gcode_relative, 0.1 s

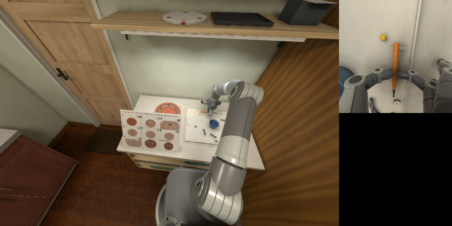R 733 -136 880, 5 -1 -100, 100 -3 5, 6, tips 0 -17 157, 30 110 168, 0 13 160, -30 108 169. Base. Camera 16 164 1703, 63 6 -77, 10 -100 0

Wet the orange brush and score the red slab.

G91 G1 X-1.0 Y0.0 Z8.7 A0.5 B0.1 C0.0 S0.0
M100 (index) 0.0 1.5 -0.7
M100 (ring) 0.0 0.9 -0.9
